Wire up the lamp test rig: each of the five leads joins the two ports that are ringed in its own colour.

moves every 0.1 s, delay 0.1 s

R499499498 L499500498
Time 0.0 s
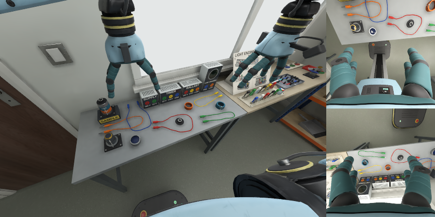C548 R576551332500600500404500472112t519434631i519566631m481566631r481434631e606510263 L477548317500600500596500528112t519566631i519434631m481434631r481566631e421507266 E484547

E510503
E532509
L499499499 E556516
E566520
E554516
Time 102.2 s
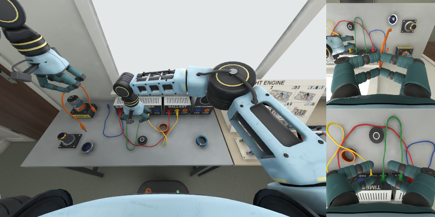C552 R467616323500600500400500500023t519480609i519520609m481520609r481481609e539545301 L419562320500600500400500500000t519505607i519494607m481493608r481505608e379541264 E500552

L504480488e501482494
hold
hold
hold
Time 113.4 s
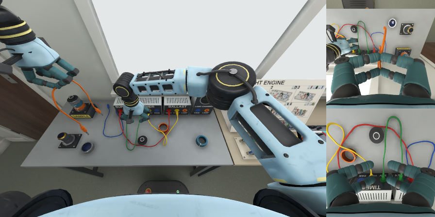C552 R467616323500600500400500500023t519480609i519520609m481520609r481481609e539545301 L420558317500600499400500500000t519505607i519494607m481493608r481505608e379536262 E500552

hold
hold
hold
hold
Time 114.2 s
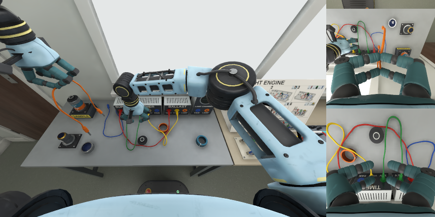C552 R467616323500600500400500500023t519480609i519520609m481520609r481481609e539545301 L420558317500600499400500500000t519505607i519494607m481493608r481505608e379536262 E500552

hold
hold
hold
hold
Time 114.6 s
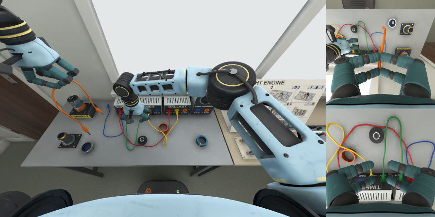C552 R467616323500600500400500500023t519480609i519520609m481520609r481481609e539545301 L420558317500600499400500500000t519505607i519494607m481493608r481505608e379536262 E500552

hold
hold
hold
hold
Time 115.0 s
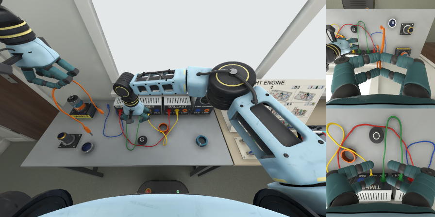C552 R467616323500600500400500500023t519480609i519520609m481520609r481481609e539545301 L420558317500600499400500500000t519505607i519494607m481493608r481505608e379536262 E500552

hold
hold
hold
hold
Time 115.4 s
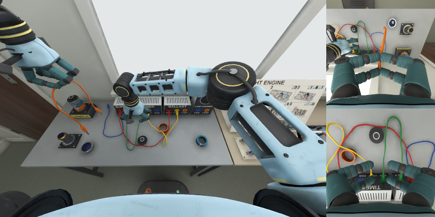C552 R467616323500600500400500500023t519480609i519520609m481520609r481481609e539545301 L420558317500600499400500500000t519505607i519494607m481493608r481505608e379536262 E500552

hold
hold
hold
hold
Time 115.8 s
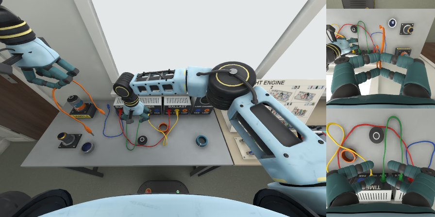C552 R467616323500600500400500500023t519480609i519520609m481520609r481481609e539545301 L420558317500600499400500500000t519505607i519494607m481493608r481505608e379536262 E500552

hold
hold
hold
hold
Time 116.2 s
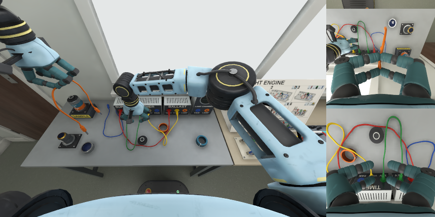C552 R467616323500600500400500500023t519480609i519520609m481520609r481481609e539545301 L420558317500600499400500500000t519505607i519494607m481493608r481505608e379536262 E500552

hold
hold
hold
hold
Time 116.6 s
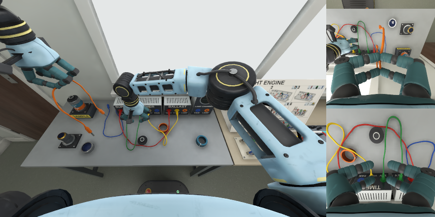C552 R467616323500600500400500500023t519480609i519520609m481520609r481481609e539545301 L420558317500600499400500500000t519505607i519494607m481493608r481505608e379536262 E500552

hold
hold
hold
hold
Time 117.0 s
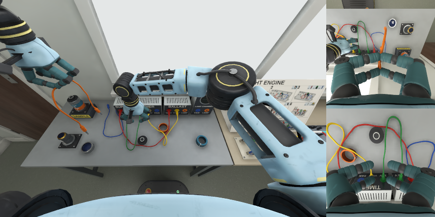C552 R467616323500600500400500500023t519480609i519520609m481520609r481481609e539545301 L420558317500600499400500500000t519505607i519494607m481493608r481505608e379536262 E500552

hold
hold
hold
hold
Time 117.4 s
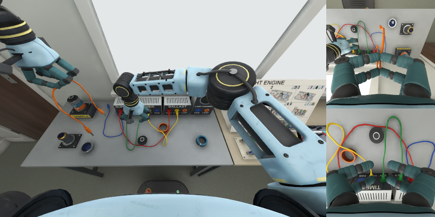C552 R467616323500600500400500500023t519480609i519520609m481520609r481481609e539545301 L420558317500600499400500500000t519505607i519494607m481493608r481505608e379536262 E500552

hold
hold
B500498500
B498490500
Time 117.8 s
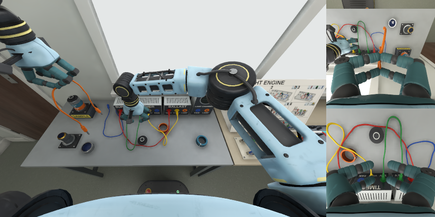C552 R467616323500600500400500500023t519480609i519520609m481520609r481481609e539545301 L420558317500600499400500500000t519505607i519494607m481493608r481505608e379536262 E500552

B494475500
B490460500
B488448500
B486442500
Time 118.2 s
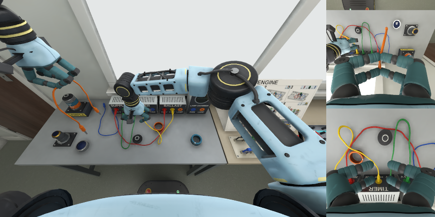C552 R468616323500600500400500500023t519480609i519520609m481520609r481481609e541544301 L421558317500600499400500500000t519505607i519494607m481493608r481505608e380536263 E500552

B486440501
B487444501
B489453500
B492466500
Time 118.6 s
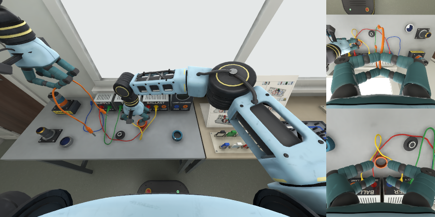C552 R466616323499600500400499500023t519480609i519520609m481520609r481481609e537545301 L419557317500600499400500500000t519505607i519494607m481493608r481505608e377536263 E500552

B496482500
hold
hold
hold
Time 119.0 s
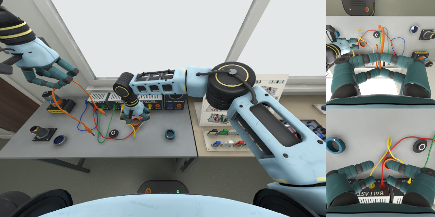C552 R466617323499600500400499500023t519480609i519520609m481520609r481481609e538545301 L419558317500600499400500500000t519505607i519494607m481493608r481505608e378536262 E500552

hold
hold
hold
hold
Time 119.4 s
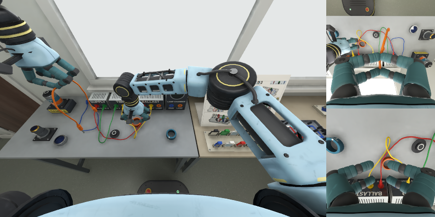C552 R467616323499600500400499500023t519480609i519520609m481520609r481481609e539545301 L420557317500600499400500500000t519505607i519494607m481493608r481505608e378536263 E500552

hold
hold
hold
hold
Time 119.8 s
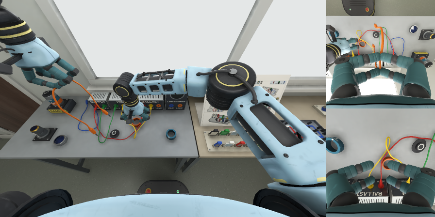C552 R467616323500600500400500500023t519480609i519520609m481520609r481481609e539545301 L420558317500600499400500500000t519505607i519494607m481493608r481505608e379536262 E500552

hold
hold
hold
hold
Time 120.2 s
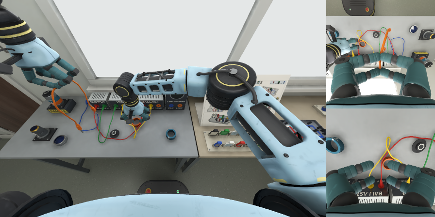C552 R467616323500600500400500500023t519480609i519520609m481520609r481481609e539545301 L420558317500600499400500500000t519505607i519494607m481493608r481505608e379536262 E500552

hold
hold
hold
hold
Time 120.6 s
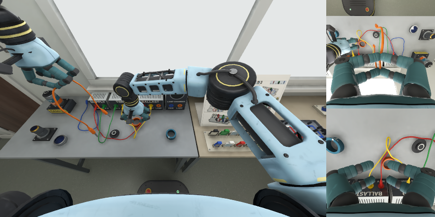C552 R467616323500600500400500500023t519480609i519520609m481520609r481481609e539545301 L420558317500600499400500500000t519505607i519494607m481493608r481505608e379536262 E500552

hold
hold
hold
hold
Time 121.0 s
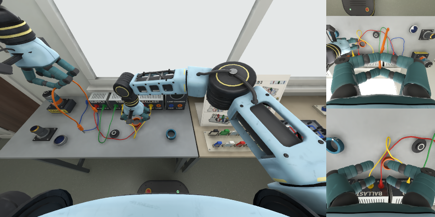C552 R467616323500600500400500500023t519480609i519520609m481520609r481481609e539545301 L420558317500600499400500500000t519505607i519494607m481493608r481505608e379536262 E500552

hold
hold
hold
hold
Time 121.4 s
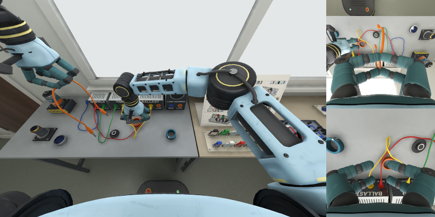C552 R467616323500600500400500500023t519480609i519520609m481520609r481481609e539545301 L420558317500600499400500500000t519505607i519494607m481493608r481505608e379536262 E500552

hold
hold
hold
hold
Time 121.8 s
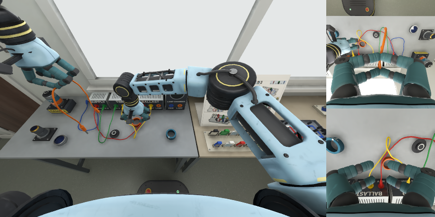C552 R467616323500600500400500500023t519480609i519520609m481520609r481481609e539545301 L420558317500600499400500500000t519505607i519494607m481493608r481505608e379536262 E500552

hold
hold
hold
hold
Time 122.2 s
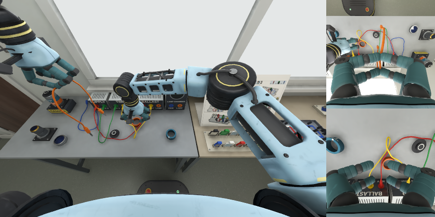C552 R467616323500600500400500500023t519480609i519520609m481520609r481481609e539545301 L420558317500600499400500500000t519505607i519494607m481493608r481505608e379536262 E500552

hold
hold
hold
hold
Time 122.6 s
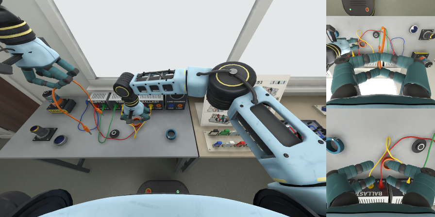C552 R467616323500600500400500500023t519480609i519520609m481520609r481481609e539545301 L420558317500600499400500500000t519505607i519494607m481493608r481505608e379536262 E500552

hold
hold
hold
hold
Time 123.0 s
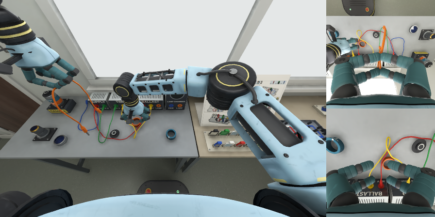C552 R467616323500600500400500500023t519480609i519520609m481520609r481481609e539545301 L420558317500600499400500500000t519505607i519494607m481493608r481505608e379536262 E500552

hold
hold
hold
hold
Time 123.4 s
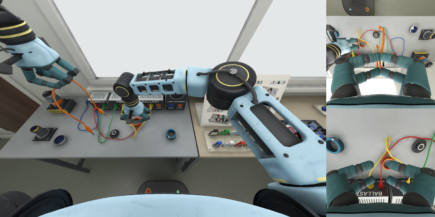C552 R467616323500600500400500500023t519480609i519520609m481520609r481481609e539545301 L420558317500600499400500500000t519505607i519494607m481493608r481505608e379536262 E500552

hold
hold
hold
hold
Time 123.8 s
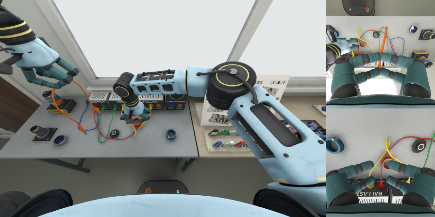C552 R467616323500600500400500500023t519480609i519520609m481520609r481481609e539545301 L420558317500600499400500500000t519505607i519494607m481493608r481505608e379536262 E500552

hold
hold
hold
hold
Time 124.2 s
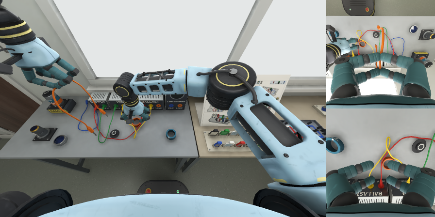C552 R467616323500600500400500500023t519480609i519520609m481520609r481481609e539545301 L420558317500600499400500500000t519505607i519494607m481493608r481505608e379536262 E500552

hold
R516499498
R532499498 L503499500500499500500
R555498498 L515500504500493500500
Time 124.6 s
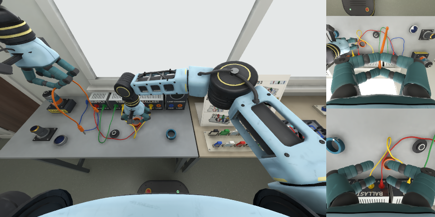C552 R471616323499600500400499500023t519480609i519520609m481520609r481481609e543544302 L420558317500600499400500500000t519505607i519494607m481493608r481505608e379536262 E500552

R570497497e564487505 L530501509500486500500
R581497497e574485499 L544503513500480500500
R586497496e576487492 L551503516500476500500
R587497496e576491485 L554504518501474500500
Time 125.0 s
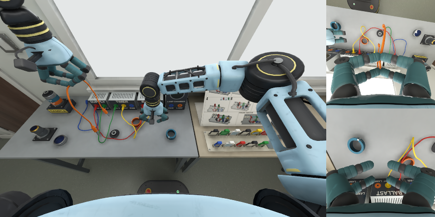C552 R495616322499600500400499500023t519480609i519520609m481520609r481481609e567539302 L431558321500600499402500480000t519505607i519494607m481493608r481505608e383533270 E500552

R587497496e576493477 L555504518501472500500
R587498496e573497470 L556504518501472500500
R587497496e570499463 L556503518501472500500
R587498496e566503457 L556504519501472500500
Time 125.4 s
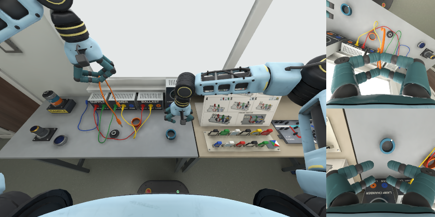C552 R524615321498600500400498500023t519480609i519520609m481520609r481481609e592537293 L450560328500600499413499450000t519505607i519494607m481493608r481505608e394528281 E500552

R587497496e561505451 L556504519501472499500
R584498496e553508449 L555504518501472499500
R578498496 L555504518501473499500
R564498496 L555504518501473500500
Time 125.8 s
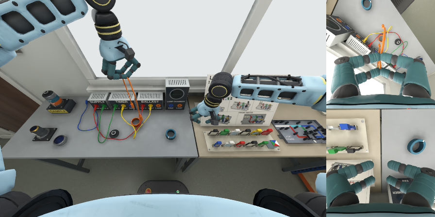C552 R552614320498600500400498500023t519480609i519520609m481520609r481481609e612540275 L468561334500600499434499425000t519505607i519494607m481493608r481505608e408524290 E500552

R548498497 L555504519501473500500
R529499498 L554504519501472499500e555494516
L554504519501472499500e557496512
L553505519502472499500e558499509
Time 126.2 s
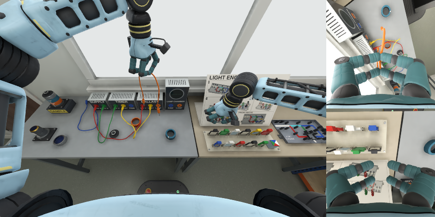C552 R564614320499600500400499500023t519480609i519520609m481520609r481481609e617542266 L487563341500600499462499408000t519505607i519494607m481493608r481505608e427523296 E500552

L552508518502473500500e561504507
L548515516502476500500e557509504
L542523513501479499500
L530533509501484499500
